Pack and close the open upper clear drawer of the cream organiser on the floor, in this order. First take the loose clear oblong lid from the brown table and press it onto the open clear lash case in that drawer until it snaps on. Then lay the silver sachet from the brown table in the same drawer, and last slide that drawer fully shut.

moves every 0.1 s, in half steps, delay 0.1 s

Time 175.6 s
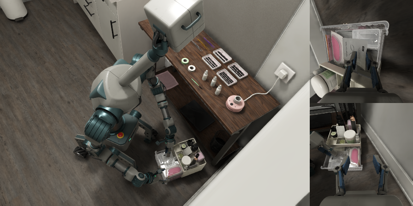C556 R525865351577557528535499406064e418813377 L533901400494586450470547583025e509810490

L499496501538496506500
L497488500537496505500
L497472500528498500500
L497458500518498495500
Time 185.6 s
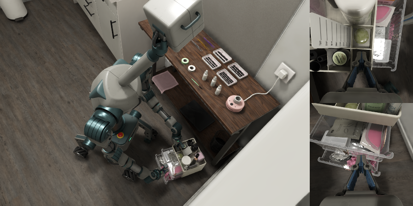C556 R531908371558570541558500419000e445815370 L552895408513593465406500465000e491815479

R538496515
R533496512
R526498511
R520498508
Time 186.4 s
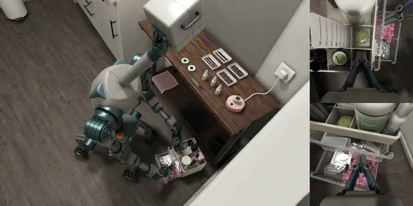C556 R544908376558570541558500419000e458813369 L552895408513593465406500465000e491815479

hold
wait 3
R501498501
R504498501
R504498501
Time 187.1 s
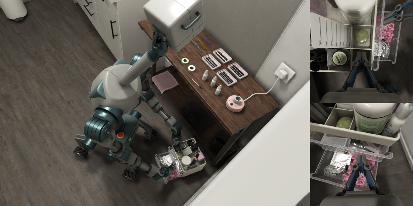C556 R545908376558570541558500419000e458813369 L552895408513593465406500465000e491815479

R504498501
R504496504
R504496504
R506496503
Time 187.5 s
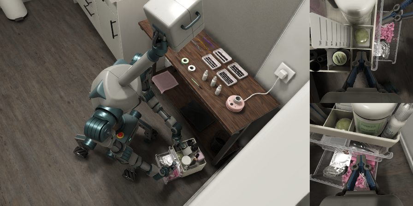C556 R546908377558570541558500419000e460813369 L552895408513593465406500465000e491815479

R506498503
R504498501
R504498501
R504498501
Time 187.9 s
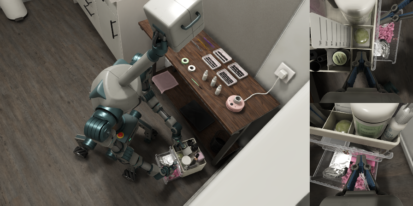C556 R547908377558570541558500419000e461812369 L552895408513593465406500465000e491815479

R506496503
R504496501
R504496501
R504496501
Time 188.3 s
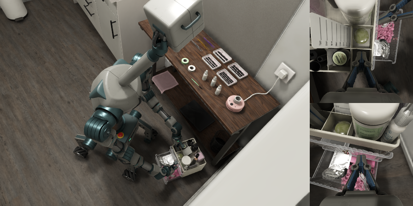C556 R548908378558570541558500419000e463812369 L552895408513593465406500465000e491815479

R506496503
R507496504
R507498504
R509498506
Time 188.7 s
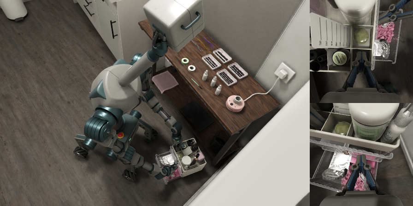C556 R549908378558571541558500419000e463811368 L552895408514593465407501465000e491815479

R497496500
hold
R494498500
hold
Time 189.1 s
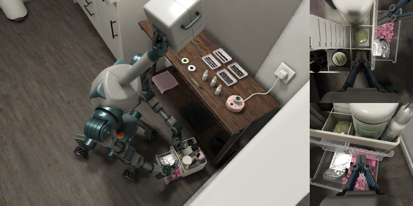C556 R549908378558570541558500419000e463811369 L553895408514593465407501465000e491815479

hold
hold
R493496499500500500513 L493504502
R484496496500500500514 L494496503
R479494493 L494482503
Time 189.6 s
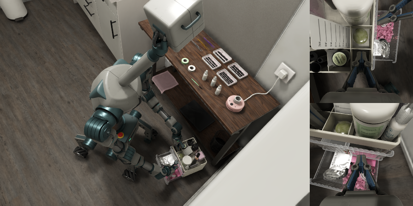C556 R549908378558570541558500419000e463812369 L553895408514593465406501465000e491815479

R477488492500500500512 L500468503
R476478490501502499500 L499464504
R472468492503502497520 L499464504500500500510
R466454492503504494500 L494464506500500500508
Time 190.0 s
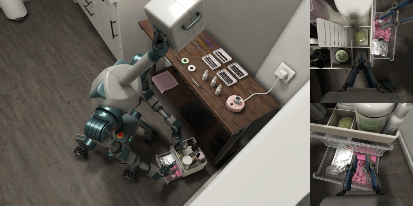C556 R544906376558570541558500418023e455814370 L552891409514593465406501465000e489815481

R463442489504504493530 L489462509500502500525
R460438486504504493500 L476458513e486496526
R460434486504506493529 L466454517500500500540e469496523
R459434488507506493500 L459452522501500501535e458496520
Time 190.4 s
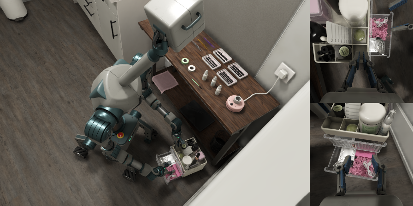C556 R537895373562567540555499417061e439815375 L550882411514593465406501465015e486815485

R460436486507504493524 L461450523501500501540e451496513
R467444488504504493500 L462450525500500500500e454494516
R473452491503504494510 L459452522500500500531e458492520
R479466493 L464454520e456492511
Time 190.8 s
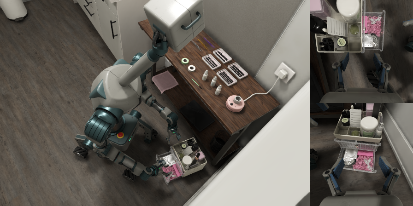C556 R529882370566563540552499415093e426814379 L542872416514593465406501465073e476813490

R487480496503502497500 L469460517500500500516e455494495
R494490497 L476472513e467496493
L486484509
L493490504
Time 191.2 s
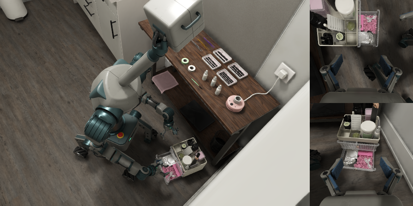C556 R526878369568562540550499414096e421813380 L535864420514593465406501465096e467812491

hold
hold
hold
hold
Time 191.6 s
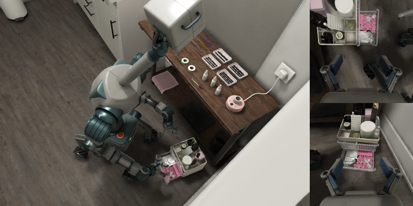C556 R526878369568561540550500414096e421813380 L535863421514593465406501465096e466811492

hold
hold
hold
hold
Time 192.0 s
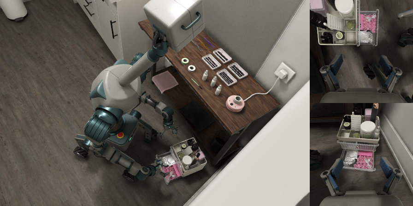C556 R526878369568561540551500414096e421813380 L535863421514593465406501465096e466811492

hold
hold
hold
hold
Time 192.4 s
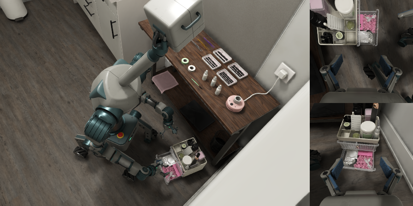C556 R526878369568561540551500414096e421813380 L535863421514593465406501465096e466811492

done
